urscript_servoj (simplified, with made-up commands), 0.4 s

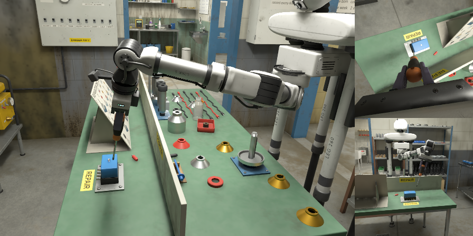R joints -44 106 85 60 62 89 -8, 884 60 277, 12 -33 -94, -23 -93 29, 31. Torso joints 679. Base. Camera 952 825 608, -29 -88 -38, -95 30 3
servoj([-0.7624, 1.8577, 1.4862, 1.0543, 1.0859, 1.5515, -0.1449])
rq_move(182)
set_torso([0.679])
set_base([0.000, 0.000, 0.0000])

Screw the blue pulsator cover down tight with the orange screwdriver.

servoj([-0.6548, 1.9532, 1.6249, 1.0156, 1.0403, 1.5558, -1.0067])
rq_move(192)
